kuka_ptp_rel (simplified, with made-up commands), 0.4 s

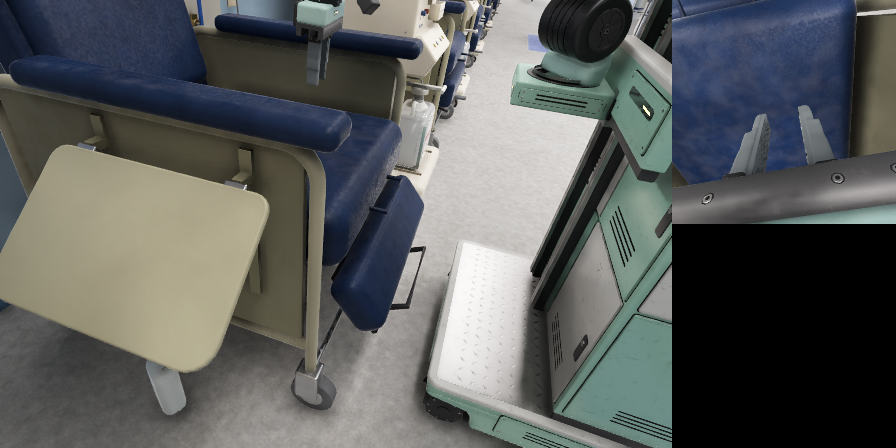R joints -35 31 -1 98 -3 48 32, 659 167 743, 7 -1 -100, -7 100 -2, 30. Torso joints 420. Camera 368 856 951, 26 -77 -59, -93 -36 6

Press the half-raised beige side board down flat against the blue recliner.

PTP_REL {A1 -8.86, A2 1.64, A3 -0.24, A4 -11.64, A5 -5.80, A6 7.01, A7 5.04}
GRIP(0.0)
